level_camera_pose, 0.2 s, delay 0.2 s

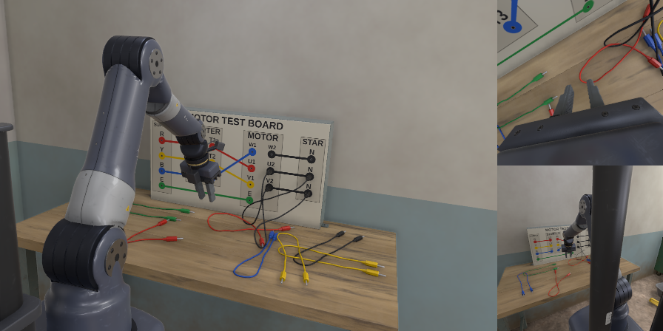R -105 398 1150, 19 93 32, 86 0 -51, 28. Base. Camera 503, 1 25 97, 100 -5 0
R474599538519593532586500449028 B500500500

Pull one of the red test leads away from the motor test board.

R476608541517593531589500454025
